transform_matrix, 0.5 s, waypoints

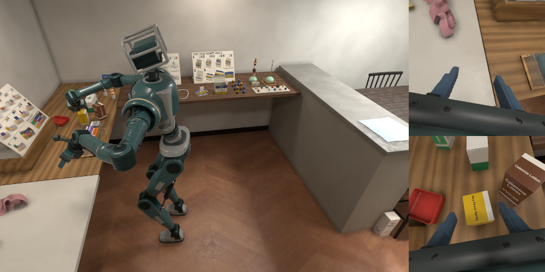R 639 -264 925, 23 -59 -77, -94 -35 -1, 78. L 411 349 994, 63 -9 -77, -14 -99 0, 66. Base. Camera -283 1212 1776, 2 -81 -58, -100 -3 1
right matrix: 0.264 -0.938 0.225 0.639 -0.728 -0.347 -0.591 -0.264 0.633 -0.008 -0.774 0.925; gripper: 0.078
left matrix: 0.762 -0.145 0.632 0.411 -0.114 -0.989 -0.089 0.349 0.638 -0.004 -0.770 0.994; gripper: 0.066
base: 0.000 0.000 0.000

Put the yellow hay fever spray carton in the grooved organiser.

right matrix: 0.270 -0.935 0.230 0.644 -0.731 -0.354 -0.583 -0.280 0.627 -0.010 -0.779 0.886
left matrix: 0.762 -0.145 0.631 0.411 -0.114 -0.989 -0.089 0.349 0.638 -0.004 -0.770 0.993
